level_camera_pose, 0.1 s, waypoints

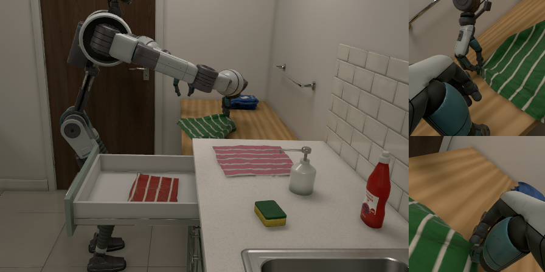R 171 660 2321, -1 100 2, -24 -3 97, 0, tips 22 51 150, 30 70 153, 6 71 153. L -102 555 2380, 11 99 -1, -98 11 16, 45, tips 21 -25 153, 30 -90 155, 6 -91 154. Base. Camera 1503, 2 33 94, 100 -5 0
R543665830499600502476497597000t500500500i500500500m500500500 L475639845511599499402511516045t500500500i500500500m500500500 B500500500

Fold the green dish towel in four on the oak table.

R545665830500600502477498597001t500503499i500498499m500500499 L476640843510599498404511525045i500499500 B499500500
